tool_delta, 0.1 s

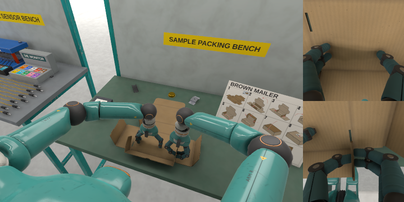R 107 708 425, -9 99 -15, 94 3 -34, 0, tips 0 -8 129, 12 6 130, -12 7 130. L -21 734 516, -1 100 2, 94 1 -33, 99, tips 0 60 145, 12 -57 147, -12 -57 146. Base. Camera 752, -1 65 76, 100 1 0

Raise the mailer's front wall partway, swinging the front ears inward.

R519500514500499501500t500515488i500486491m500487492 L496498515500499502496t500498501i500500500m500503501 B500500500
